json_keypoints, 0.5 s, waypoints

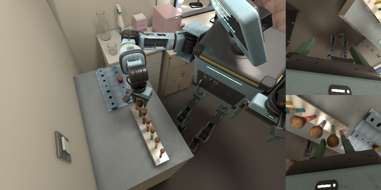R 480 -236 179, -1 1 -100, 33 -94 -1, 48. L 362 180 342, 0 0 -100, 0 -100 0, 110. Base. Camera 758 58 818, -41 -40 -82, -69 73 -1
{"right": {"points": [481.4, -237.2, 299.4, 469.2, -204.2, 179.7, 491.8, -268.5, 179.1]}, "left": {"points": [362.0, 180.1, 462.3, 361.9, 115.1, 342.4, 361.8, 245.1, 342.3]}, "base": [0.0, 0.0, 0.000]}

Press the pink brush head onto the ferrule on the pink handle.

{"right": {"points": [476.7, -250.4, 356.9, 464.5, -217.3, 237.2, 487.1, -281.7, 236.6]}, "left": {"points": [362.4, 179.9, 462.1, 362.2, 114.8, 342.1, 362.1, 244.8, 342.1]}, "base": [0.2, -0.1, 0.000]}
